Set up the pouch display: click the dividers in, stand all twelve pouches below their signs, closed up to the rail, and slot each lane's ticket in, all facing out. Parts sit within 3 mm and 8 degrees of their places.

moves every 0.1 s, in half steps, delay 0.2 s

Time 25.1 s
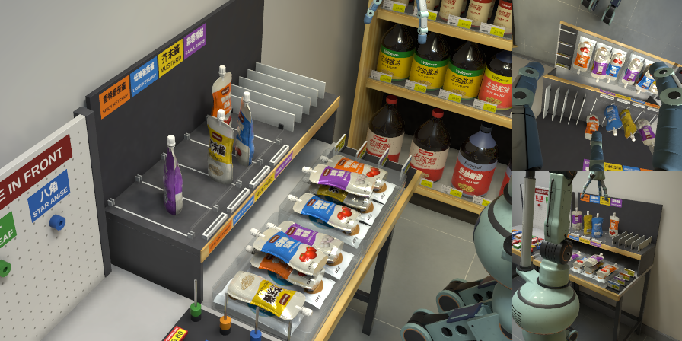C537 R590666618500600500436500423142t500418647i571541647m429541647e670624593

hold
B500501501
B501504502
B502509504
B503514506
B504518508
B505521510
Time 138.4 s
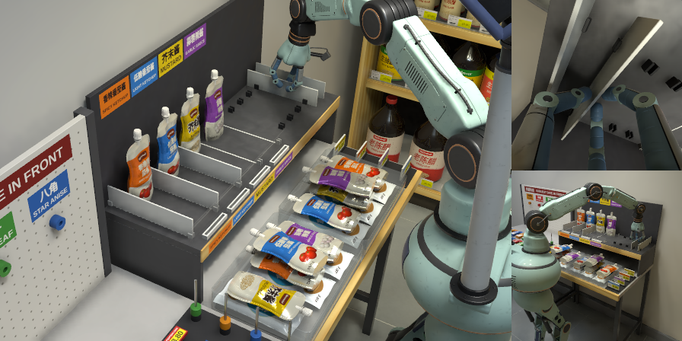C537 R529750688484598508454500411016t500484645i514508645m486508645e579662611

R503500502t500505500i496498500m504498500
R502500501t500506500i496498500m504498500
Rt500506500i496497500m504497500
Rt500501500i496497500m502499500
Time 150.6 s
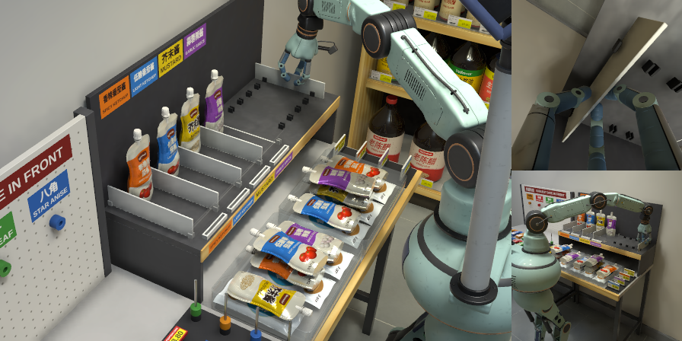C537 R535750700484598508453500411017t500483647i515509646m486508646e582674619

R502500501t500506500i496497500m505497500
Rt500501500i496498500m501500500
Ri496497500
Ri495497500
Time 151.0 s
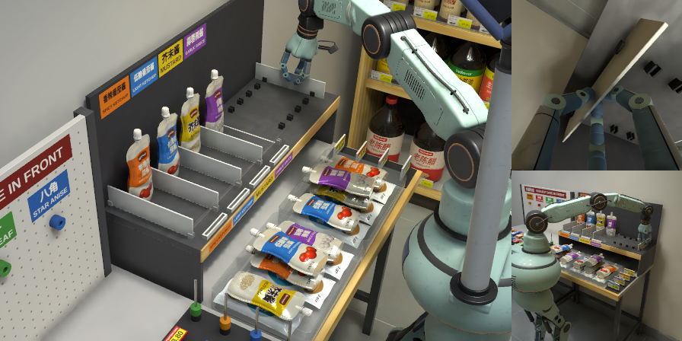C537 R535750701484598508453500411008t500489647i511507647m490506647e582675619

Ri495496499
Rt500503499m502498499
Rt500515492i484490488m517490489
Rt500527483i471483474m530482476
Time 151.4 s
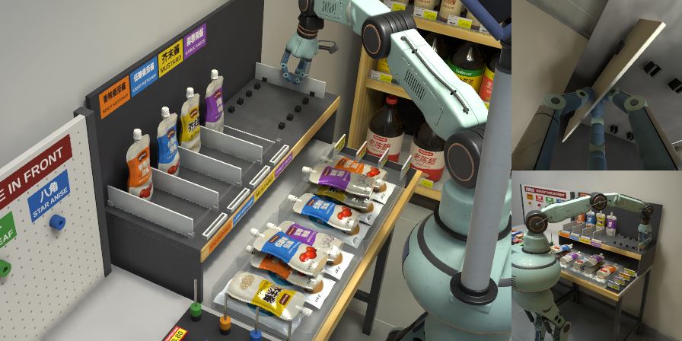C537 R535750701484598508453500411007t500488648i508505648m490507647e582675619

Rt500533475i465478462m534479465
Ri466479464
Rt500531477
Ri466479464
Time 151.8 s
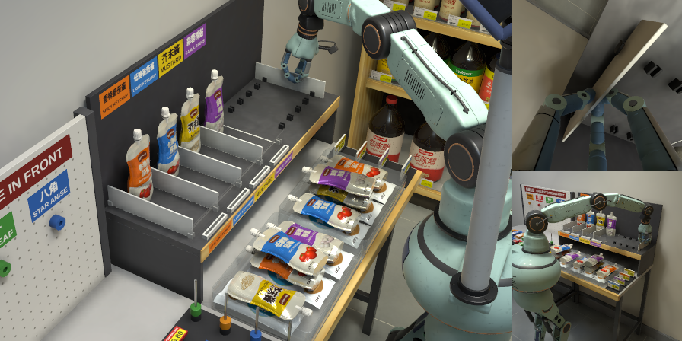C537 R535750701484598508453500412000t500491646i505504646m495504645e582675619

R500496500
R500476500501500498500
R498452496504500498500
R492436484504498498500
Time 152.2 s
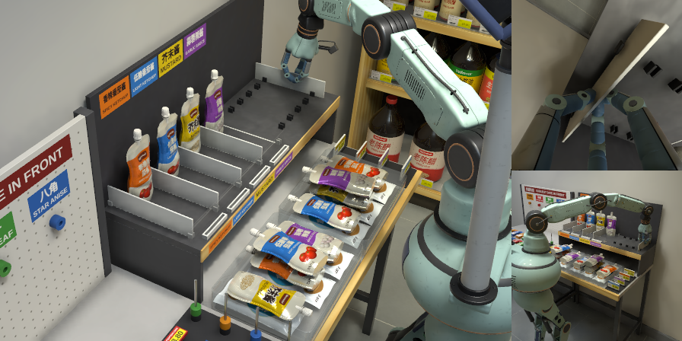C537 R535750701484598508453500411000t500491646i505505646m495505644e582675619

R482434467504496498500
R464460440503494500500
R452488416500492500500
R447500405498492499500
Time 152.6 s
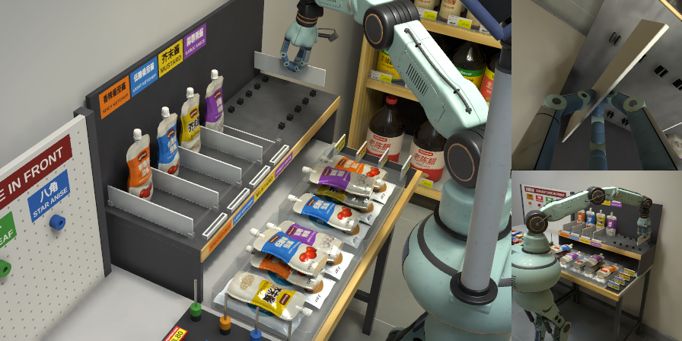C537 R533738697486598510455503411000t500491646i505505646m495505644e582665615

R447500405500492500500
R447500403500492500500
R447500403498492499500
R446500407498492499500
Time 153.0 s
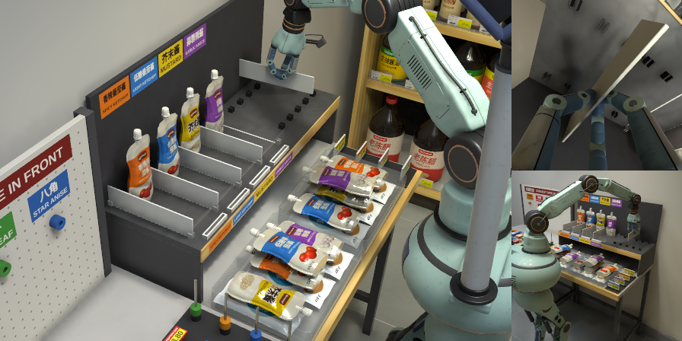C537 R522736678485598510460503408000t500491646i505505646m495505644e578650603

R446502407500492500500
R450502409500492500500
R453500414499492502500m532480467
R462500436499494502500
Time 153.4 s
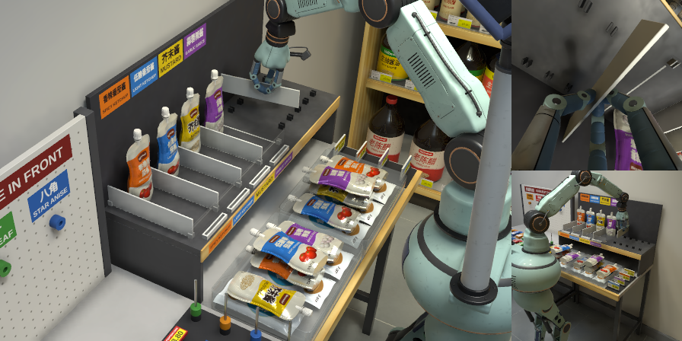C537 R511737657485598510465504406000t500491646i505505646m495505644e573642591

R473500458
R487500481498498499500
hold
R499500502
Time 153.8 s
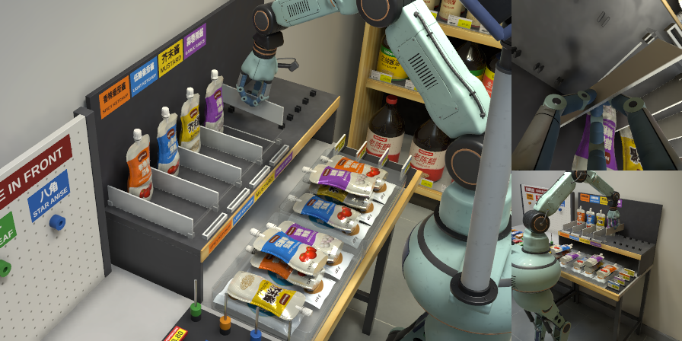C537 R504737642484598509469504405000t500491646i503506645m494503644e571638584

Rt500530478
R499500502500498500500
R499502502500490500500
R499502502500482500500i468476464
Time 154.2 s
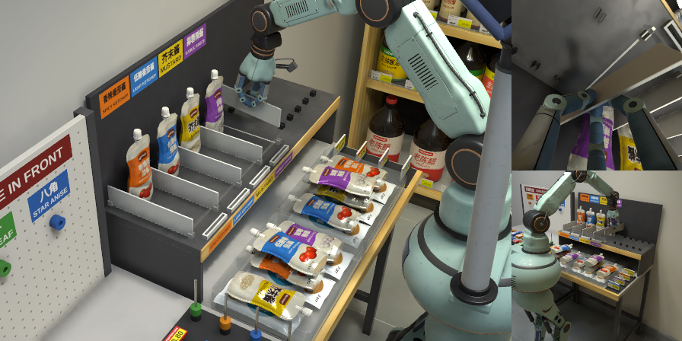C537 R503737642485598508470503405000t500491646i503506645m494503645e570638584

R500502503500478500500
R499502504499474502500i469476464
R499502504499472502500i470476465
R498502503502472501500i471475465
